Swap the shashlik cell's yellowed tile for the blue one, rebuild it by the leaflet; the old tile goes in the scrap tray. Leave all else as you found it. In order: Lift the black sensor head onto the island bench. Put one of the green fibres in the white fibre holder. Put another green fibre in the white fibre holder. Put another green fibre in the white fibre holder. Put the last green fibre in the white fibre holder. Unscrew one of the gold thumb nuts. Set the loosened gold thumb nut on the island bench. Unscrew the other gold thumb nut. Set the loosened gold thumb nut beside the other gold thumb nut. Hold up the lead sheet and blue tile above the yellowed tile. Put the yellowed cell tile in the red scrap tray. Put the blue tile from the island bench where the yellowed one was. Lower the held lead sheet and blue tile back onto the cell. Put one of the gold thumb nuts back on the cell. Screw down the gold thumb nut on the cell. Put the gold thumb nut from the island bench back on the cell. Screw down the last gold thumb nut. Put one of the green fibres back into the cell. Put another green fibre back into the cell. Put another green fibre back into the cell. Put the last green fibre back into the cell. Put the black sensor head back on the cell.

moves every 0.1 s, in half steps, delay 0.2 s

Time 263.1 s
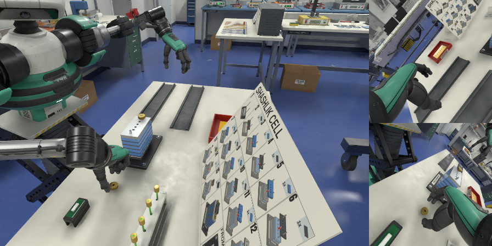C534 R448619355501600500507500600045t515516624i524576626m506577626r490540566l478539560e371553313 L489582477499600501417499556077t515499624i524407625m507407626r490460566l478461559e420554556

R500514500t500504500i500494500m500495500
Rt500504500i500493500m500495500
Rt500504500i500493500m500494500
Rt500504500i500493500m500494500
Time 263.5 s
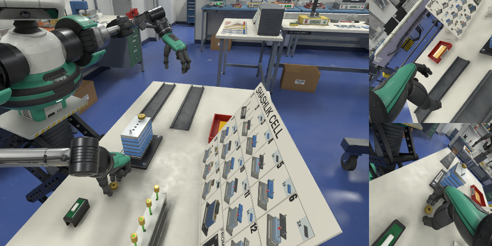C534 R448622355501600500507500600033t515521624i524568626m506571626r490540566l478539560e371553313 L489582477499600501417499556077t515499624i524407625m507407626r490460566l478461559e420554556

Rt500504500i500493500m500494500
Rt500505500i500493500m500494500
Rt500505500i500493500m500494500
Rt500505500m500494500
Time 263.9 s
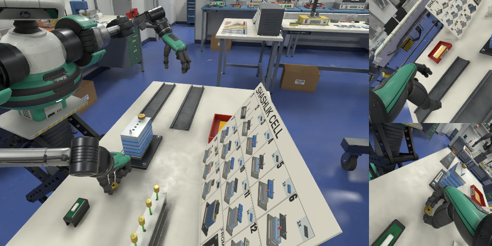C534 R448622355501600500507500600020t515526624i524560626m506563626r490540566l478539560e371553313 L489582477499600501417499556077t515499624i524407625m507407626r490460566l478461559e420554556

Rt500502499m500499499
Rt500507498i499495498m500498498r500500499l501500499
Rt501512497i498494497m500496497r500500497l501500497
Rt502514497i498493497m500495498
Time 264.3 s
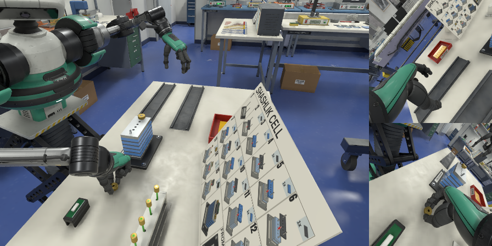C534 R448622355501600500507500600018t515526625i524557626m506561625r490540566l479539559e371553313 L489582477499600501417499556077t515499624i524407625m507407626r490460566l478461559e420554556

Rr500500497l501500497
Rm499494498r500500497l501501497
R498496501
R498476501r500500497l500500498
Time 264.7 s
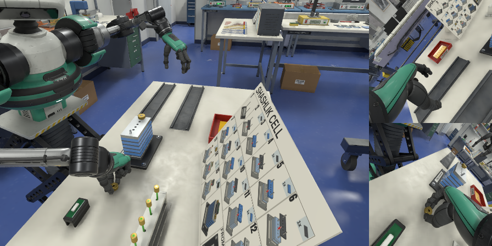C534 R448622355501600500507500600016t515528624i524557626m507561625r490540562l479539556e371553313 L489582477499600501417499556077t515499624i524407625m507407626r490460566l478461559e420554556

R501454502500496500500r500501497l500500498
R502438508500484500500
R505436516500472500500
R508442521500464500500m500495498r500501498l500501499
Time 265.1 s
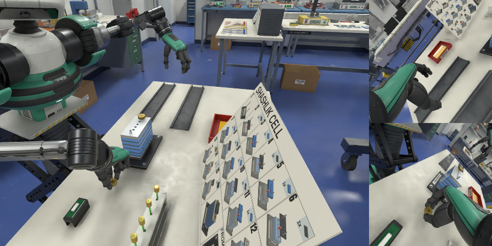C534 R448614356501600500502500600016t515528625i524557626m506560625r490540558l479540553e371552313 L489582477500600501417499556077t515499624i524407625m507407626r490460566l478461559e420554556

R509450523501462502500e544478515
R507454524499460503500e545478517
R506454522498460501500t501513497r500501499l500501499e545476519
R506456522500460500500
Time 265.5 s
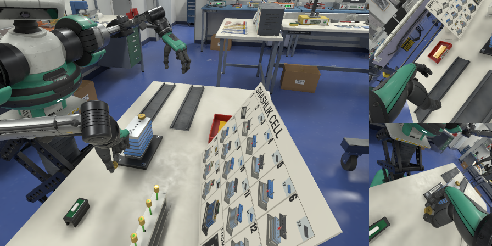C534 R450602361501600500472500596016t515528625i524557626m506560625r490541557l478541552e380547316 L489582477499600501417499556077t515499624i524407625m507407626r490460566l478461559e420554556

R509454523500460500500
R507462526500460500500
R511464529500460500500
R510472531500460500500
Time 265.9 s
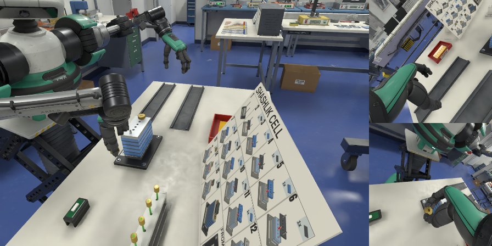C534 R451594365501600501449500586016t515528625i524557626m506560625r490542556l478541551e389544320 L489582477500600501417499556077t515499624i524407625m507407626r490460566l478461559e420554556

R510480536498460501500
R513488541498462501500e548490536
R516494544500462500500e551488541
R514498545500462500500e546494540
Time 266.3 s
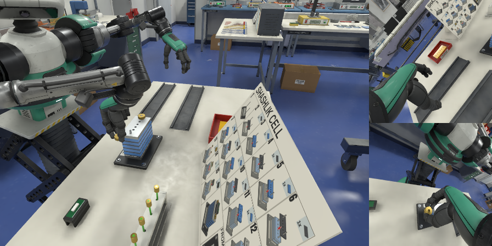C534 R454590373501600501427500568016t515528625i524557626m506560625r490542556l478541551e399542327 L489582477500600501417499556077t515499624i524407625m507407626r490460566l478461559e420554556

R513498541500466500500e543498539
R510500536500470500500e536496536
R510500531500474500500
R507498524500480500500
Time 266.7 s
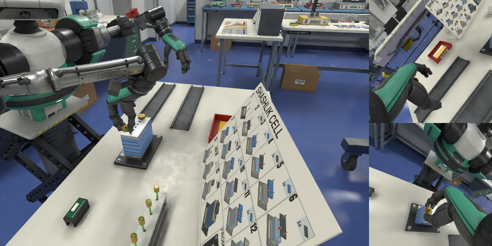C534 R456590382500600501412500547016t515528625i524557626m506560625r490542556l478541551e407541335 L490582477499600501417499556077t515499624i524407625m507407626r490460566l478461559e420554556

R506500517500486500500
R504502510499492498500
hold
R498502501
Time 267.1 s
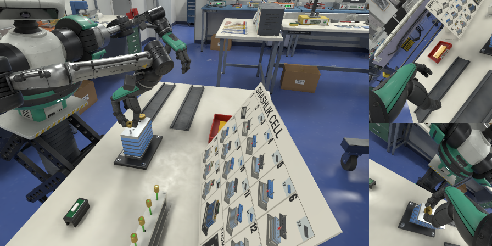C534 R458590386501600501407500537016t515528625i524557626m506560625r490542556l478541551e411541339 L490582477499600501417499556077t515499624i524407625m507407626r490460566l478461559e420554556

R500502500
R500502500
hold
hold
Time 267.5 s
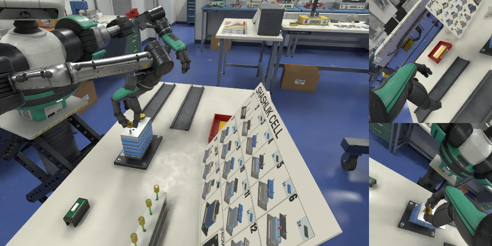C534 R458590386501600501407501537016t515528625i524557626m506560625r490542556l478541551e411541339 L489582477499600501417499556077t515499624i524407625m507407626r490460566l478461559e420554556

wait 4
R496504500
R493508500
R494510499
R497508499
R498512501501498502500
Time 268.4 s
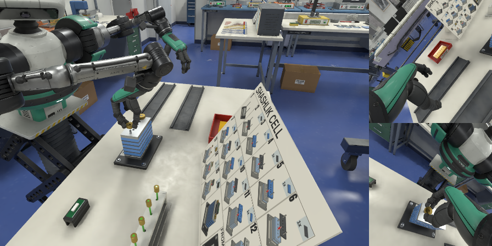C534 R457592386501600501407501537016t515528625i524557626m506560625r490542556l478541551e411542338 L489582477499600501417499556077t515499624i524407625m507407626r490460566l478461559e420554556

R498514501
R500510500500500500500
hold
hold
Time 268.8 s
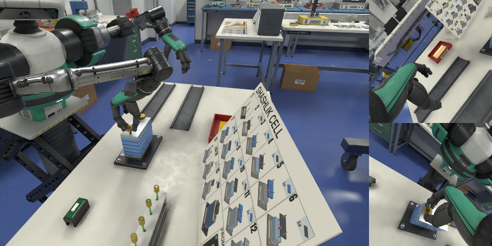C534 R457594386500600501407500536016t515528625i524557626m506560625r490542556l478541551e411543338 L490582477499600501417499556077t515499624i524407625m507407626r490460566l478461559e420554556

hold
R500502500
R500506500
R500506500
hold
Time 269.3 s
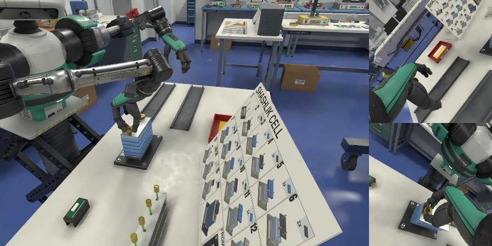C534 R457595386501600501407500537016t515528625i524557626m506560625r490542556l478541551e411544338 L489582477499600501417499556077t515499624i524407625m507407626r490460566l478461559e420554556

hold
R503500501500516500500
R504500500500536500500e485500483
R504500500500566500500
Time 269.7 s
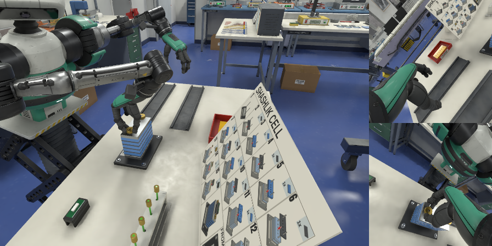C534 R457595386501600501407500537016t515528625i524557626m506561625r490542556l478541551e411544338 L489582477499600501417499556077t515499624i524407625m507407626r490460566l478461559e420554556

R503502498500592500500e447496448
R503502498502608499500
R503500498501610497500e419492437
R502500496502610499500
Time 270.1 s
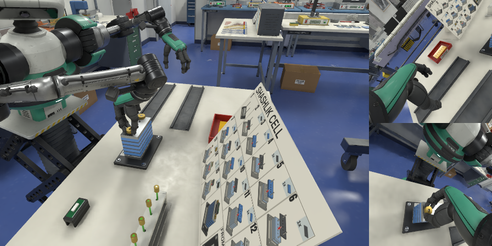C534 R457595386500600500438500578016t515529624i524558626m506562626r490542556l478541551e401544329 L489582477500600501417499556077t515499624i524407625m507407626r490460566l478461559e420554556

R502502496502612499500e411482451
R502500496500612500500
R500500496499610498500
R500502496501600497500e434462484
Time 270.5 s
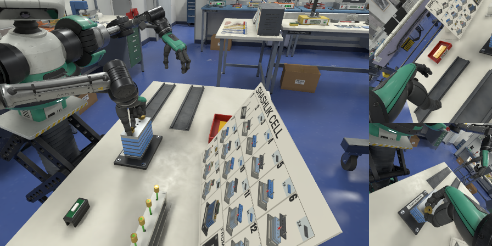C534 R458595386500600500512500599016t515529624i524559626m506562626r490542556l478541551e385540319 L489582477499600501417499556077t515499624i524407625m507407626r490460566l478461559e420554556

R501500497501590497500e453444501
R501500497502584499500
R499502498500582500500
R497502499500580500500e501478509
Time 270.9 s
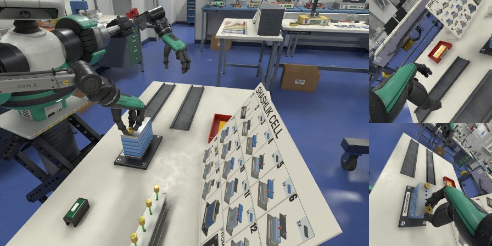C534 R458595386501600500572499569016t515530624i524559626m506562626r490542556l478541551e375530318 L489582477499600501417499556077t515499624i524407625m507407626r490460566l478461559e420554556

R497502499498584501500e522514501
R497502499498596501500e541514505
R497502499499604498500
R497502502497608499500i498490497m500491497r499501499
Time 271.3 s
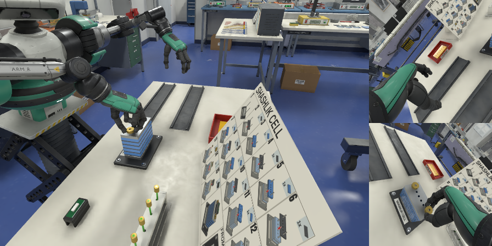C534 R458595386500600501598500517016t514530624i524559626m506563626r490542556l478541551e379529320 L490582477499600501417499556077t515499624i524407625m507407626r490460566l478461559e420554556

R497502502498610501500e589462568
R497502502498612501500
R497502502498610501500e584474582
R495502503498610501500e575480583
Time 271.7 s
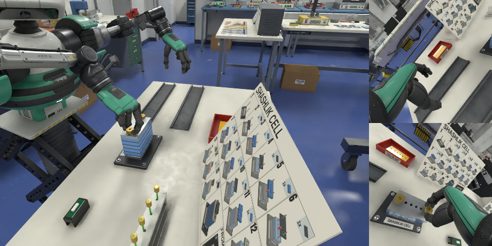C534 R458595386501600502583500444016t514530624i525558626m507563626r490543556l478541551e395523332 L490582477499600501417499556077t515499624i524407625m507407626r490460566l478461559e420554556

R495502503498610501500t504510497
R495504503499610503500e553488578
R498504504499610503500e538474580
R498502504499610503500e532486567
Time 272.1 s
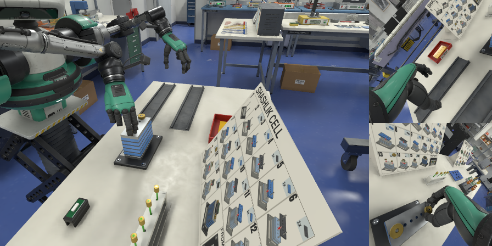C534 R458596386501600501519501402016t515530624i525559627m507563626r490543556l478541551e408520347 L490582477500600501417499556077t515499624i524407625m507407626r490460566l478461559e420554556

R499502506500586500500
R499502506501546502500
hold
hold
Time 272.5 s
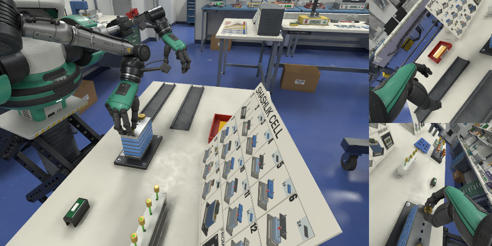C534 R458596386501600501454501411016t516530624i525559627m507562626r490543556l478541551e412519355 L489582477500600501417499556077t515499624i524407625m507407626r490460566l478461559e420554556

hold
R498502504500496500500t500505499i499495499m499496499
R499500503500490500500t499500500i500499500m500499500
R499500503500482500500t500499500i500501500m500501500
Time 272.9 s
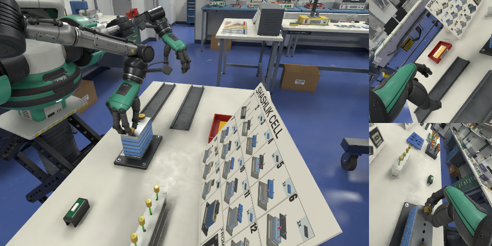C534 R458596386500600501452501412016t516530624i525559627m507562626r490543556l478541551e412519356 L489582476500600501417499556077t515499624i524407625m507407626r490460566l478461559e420554556

R499500503502470499500t500498500i499501500m500502500
R498500501502440499500t500498500i499502500m500502500
R498500501500410500500t500497500i499502499m500503500e469478472
R498500501500394500500t499495500i499508498m500506499r500499504l500500502
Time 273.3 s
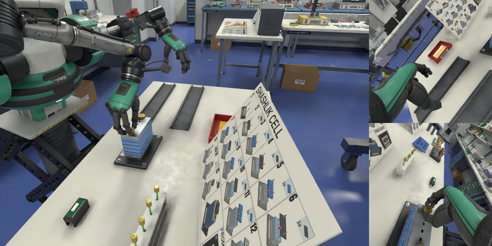C534 R458596386501600501468501405020t516528624i525562627m507564626r490543556l478541551e410518353 L489582477499600501417499556077t515499624i524407625m507407626r490460566l478461559e420554556

R497498499500390500500t499497500i499509497m500504499l500499503e447482448
R497498499500390500500t499499500i499507498r500498507l501498506
R499500498500392500500t499501500i500501500e433502429
R499500498500392500500i500498501r500500504l500500503
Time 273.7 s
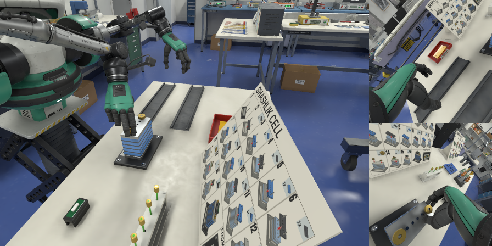C534 R458596387500600501542501409031t516524624i524570625m507569625r490542559l478541553e400514343 L489582477499600501417499556077t515499624i524407625m507407626r490460566l478461559e420554556

R499500498502392499500r500500502l500500502e419526421
R499498498502392499500r500500502
R499498498502392499500e422544435
R498500497502400499500r500500502l501500501
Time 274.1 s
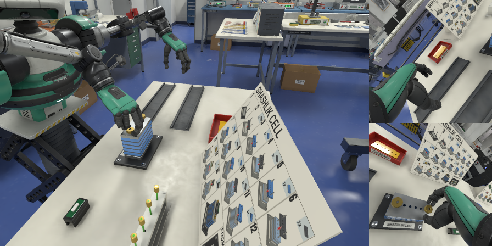C534 R458595386500600500597500474029t515525624i524569625m507569625r490541564l478539558e385519327 L489582477499600501417499556077t515499624i524407625m507407626r490460566l478461559e420554556

R501498497502410499500
R502500496502418499500
R503500498502420499500e487552475
R503500498503420501500e502566477
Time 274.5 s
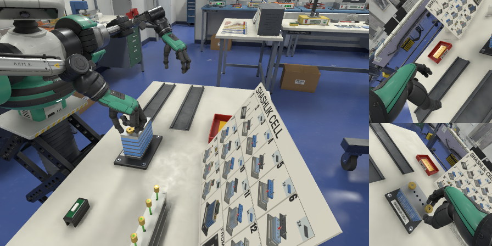C534 R457595386500600499592500540029t515525624i524569625m507569625r490541566l479539559e375528319 L489582477499600501417499556077t515499624i524407625m507407626r490460566l478461559e420554556

R502500496503416501500
R501500497503410501500
R502500499501404502500e551532511
R501500502501396502500
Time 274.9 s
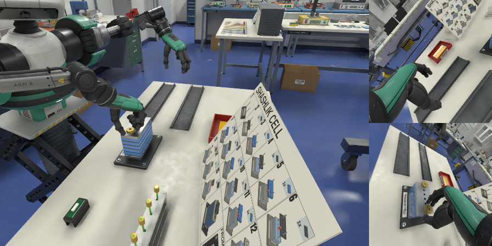C534 R458595385501600500553500585029t515525624i524569625m507569625r490541566l479539559e378539316 L489582477500600501417499556077t515499624i524407625m507407626r490460566l478461559e420554556

R501500502501392502500
R500502500501390502500e585520542
R502500499500390500500
R501500502500390500500e584504561
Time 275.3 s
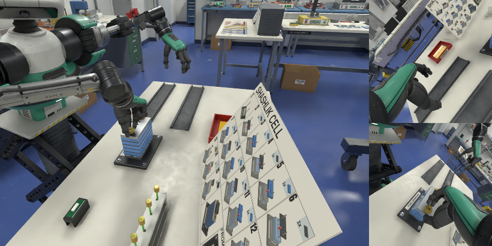C534 R458596385501600500491500600029t515525624i524569625m507569625r490541566l479539559e393545322 L489582477500600501417499556077t515499624i524407625m507407626r490460566l478461559e420554556

R501498502498390501500
R499500503497390502500e571498569
R499500503497410502500
R500498500498452501500
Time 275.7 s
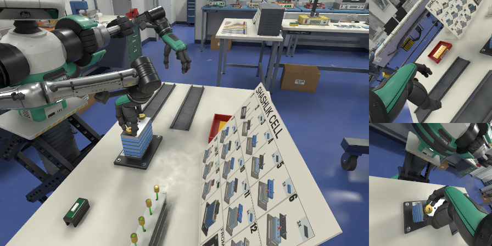C534 R458596385501600502423500564029t515525624i524569625m507569625r490541566l479539559e408546335 L490582477500600501417499556077t515499624i524407625m507407626r490460566l478461559e420554556

R499498498498484501500
hold
hold
R500500500500504500500t500505500i500495500m500495500
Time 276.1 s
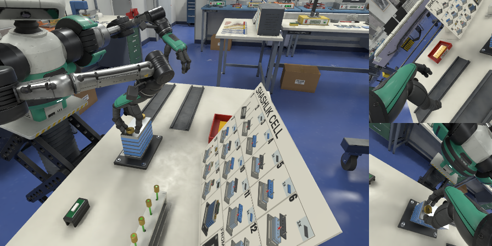C534 R458596386500600502407500536029t515525624i524569625m507569625r490541566l479539559e412546339 L490582477499600501417499556077t515499624i524407625m507407626r490460566l478461559e420554556

R500500500500506500500
R500500500500506500500t500505500i500495500m500495500
R500500500500506500500t500502500i500495500m500495500
R500500500500506500500t500499500i500495500m500495500
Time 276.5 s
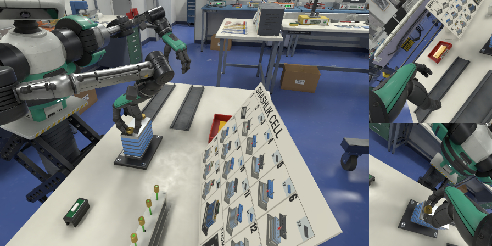C534 R458596386500600501408500539021t515528624i524565625m507565625r490541566l479539559e411546338 L490582477499600501417499556077t515499624i524407625m507407626r490460566l478461559e420554556

R500500500500508500500m499500500e496492498
R500500500500518500500t500505499i500498499m499498499r500500499
R502500499499534498500t501510498i499497499m499496498r500500497l500500498
R501500497500564500500t501511497i499496498
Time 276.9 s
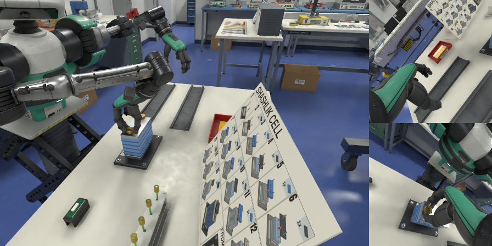C534 R458596386500600501410500544020t515527625i524562626m506563626r490541566l479539559e410545337 L489582477500600501417499556077t515499624i524407625m507407626r490460566l478461559e420554556

R499500498500590500500t501507498r500500497l501500497e446500446
R499500498500604500500t501507498m500495498r500500497
R499498498500608500500t501508498i499495498l501501498e418488440
R499498498502610499500t502509498m500494498r500500497l500500498
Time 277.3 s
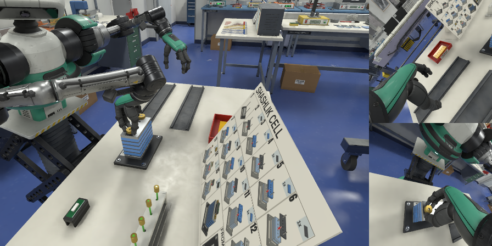C534 R458596386501600500450500587017t514530624i524562625m506563626r490541562l479540556e400545328 L489582477499600501417499556077t515499624i524407625m507407626r490460566l478461559e420554556

R499500498502610499500i499494498l500500498
R499500498502608499500t502510498r500501497l500500498e416478463
R499498498500606500500r500501497l500501498
R497498499499598498500l500501498e442456489
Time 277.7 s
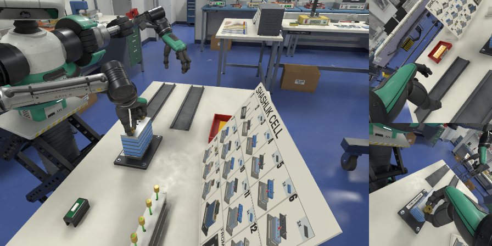C534 R458596385500600500516500599017t515531624i524562625m506563625r490540560l479540554e384542318 L489582477499600501417499556077t515499624i524407625m507407626r490460566l478461559e420554556

R498500501501590497500e459446502
R498500501501584497500m500493497r500501498l500501499
R498500501500582500500e490442518
R498500501500580500500
